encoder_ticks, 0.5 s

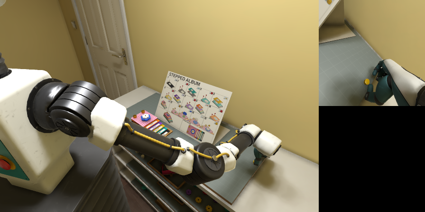R joints 12 51 53 63 -42 -20, 400 -668 843, 0 0 -100, 97 -26 0, 16, tips 17 25 106, 17 68 107, 6 43 75, -10 40 67, -21 39 60. Torso joints 440. Base. Camera -269 -469 1558, 78 28 -56, 28 -96 -8
2179,2631,2655,2765,1565,1825,16,17,25,106,17,68,107,6,43,75,-10,40,67,-21,39,60,440,0,0,2048

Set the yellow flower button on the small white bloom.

2266,2586,2515,2779,1589,1700,16,17,25,107,17,68,107,6,43,75,-10,40,66,-21,39,60,440,0,0,2048
